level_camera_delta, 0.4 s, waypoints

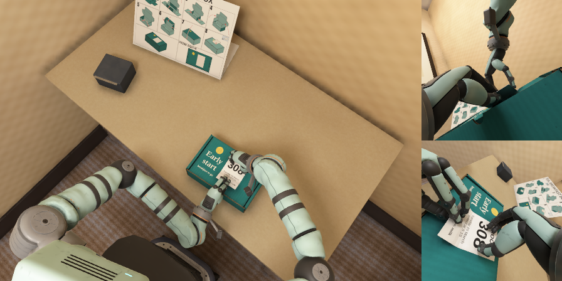R 84 1043 319, 0 100 0, -65 0 76, 35, tips 13 15 104, 18 63 105, 4 63 105. L 44 1047 263, 54 47 70, -11 86 -49, 0, tips 14 -35 105, 17 -43 106, 4 -45 105. Base. Camera 1144, -1 93 37, 100 1 0

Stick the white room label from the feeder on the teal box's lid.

R487514480500500500499t500500500i500500501m500499501 L500500500500500500500t507483493i500510496m500506497 B500500500
